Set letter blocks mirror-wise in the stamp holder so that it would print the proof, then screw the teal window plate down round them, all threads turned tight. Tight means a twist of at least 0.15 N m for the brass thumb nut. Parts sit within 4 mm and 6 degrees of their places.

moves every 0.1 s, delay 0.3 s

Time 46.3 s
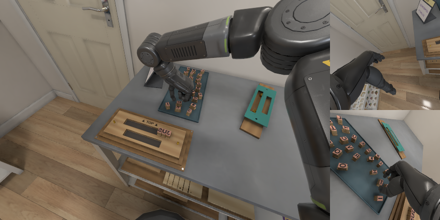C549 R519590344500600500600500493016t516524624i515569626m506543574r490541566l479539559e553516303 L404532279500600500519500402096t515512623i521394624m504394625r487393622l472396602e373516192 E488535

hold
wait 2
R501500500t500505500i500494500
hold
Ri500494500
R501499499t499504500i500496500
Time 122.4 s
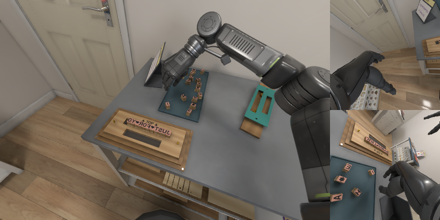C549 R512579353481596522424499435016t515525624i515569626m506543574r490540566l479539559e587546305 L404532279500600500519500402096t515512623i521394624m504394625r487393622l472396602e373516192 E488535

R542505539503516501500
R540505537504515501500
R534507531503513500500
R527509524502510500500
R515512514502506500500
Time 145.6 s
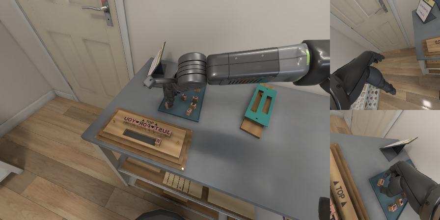C549 R507591341500600500474500596016t515525624i515569625m507544574r490540566l478539559e590525299 L404532279500600500519500402096t515512623i521394624m504394625r487393622l472396602e373516192 E488535

hold
hold
hold
hold
Rt500504500i500495500
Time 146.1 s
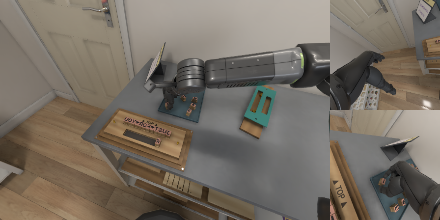C549 R507594341500600500474500596016t515525624i515569625m507544574r490540566l478539559e589526300 L404532279500600500519500402096t515512623i521394624m504394625r487393622l472396602e373516192 E488535

R501499499
Rt500504500i500495500
Rt500504500i500495500
hold
Rt500501500i500499500
Rt501504499i501495498m500500499r500500499
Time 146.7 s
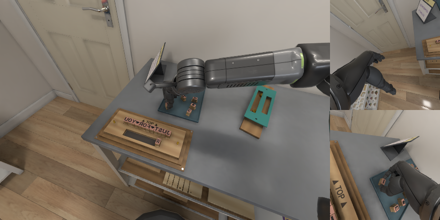C549 R507594341500600500473500596010t515529624i515564625m507544574r490540566l478539559e589526300 L404532279500600500519500402096t515512623i521394624m504394625r487393622l472396602e373516192 E488535

R501498499t501509497i502489496m500500497r500500497l501500498
R501490499t501513496i502486495
R501480498i502488496m500500497r500500497l501500497
R499473492500503500500t501513496i502488496m500500497r500500497
R495472483500507500500m500500497r500500497l500500498
R490476467500513500500m500500497r500500497l500500498e482476497
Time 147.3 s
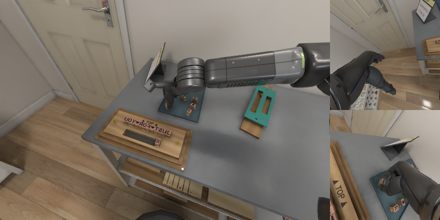C549 R507593341500600500473500596007t515531624i516561625m507544572r490540564l479539558e589525299 L404532279500600500519500402096t515512623i521394624m504394625r487393622l472396602e373516192 E488535

R487480454500519500500
R485486447500522500500m500500497r500501497l500501498
R484492445500523500500e455475500
R485498446500522499500m500500497l500501498e450478500
R486503450499521499500m500500497r499501498l500501498e449481498
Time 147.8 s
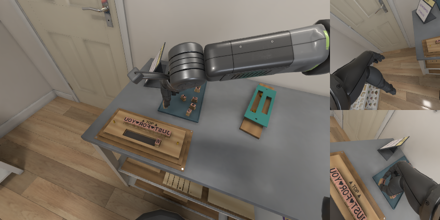C549 R503581329500600500491500600006t515531624i516561625m507544568r490540560l479540554e584515297 L404532279500600500519500402096t515512623i521394624m504394625r487393622l472396602e373516192 E488535

R489508458499517500500e454489498
R492513469500513500500
R496517482499507500500m500501499r500502499
R499518492499503500500
R501512498
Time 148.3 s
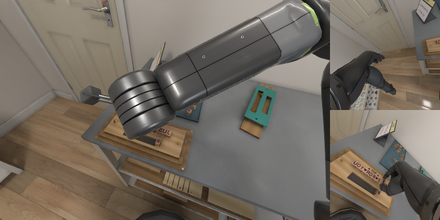C549 R496580304500600501527499596006t515531624i516561625m507544563r490541556l478541551e561505297 L404532279500600500519500402096t515512623i521394624m504394625r487393622l472396602e373516193 E488535

hold
hold
hold
hold
hold
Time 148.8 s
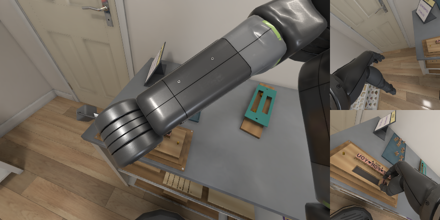C549 R494587299500600500534500594007t515531624i516561625m507545562r490543556l478541551e553507299 L404532279500600500519500402096t515512623i521394624m504394625r487393622l472396602e373516192 E488535

R502500500
R503501499500501500500
R504503499
R503503499
R502503499
R501504499
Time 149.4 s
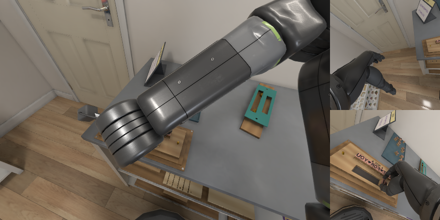C549 R495588299500600500534500594007t515531624i516561625m507545562r490543556l478541551e554507299 L404532279500600500519500402096t515512623i521394624m504394625r487393622l472396602e373516192 E488535

R501504499
R501504500
hold
R501501499
hold
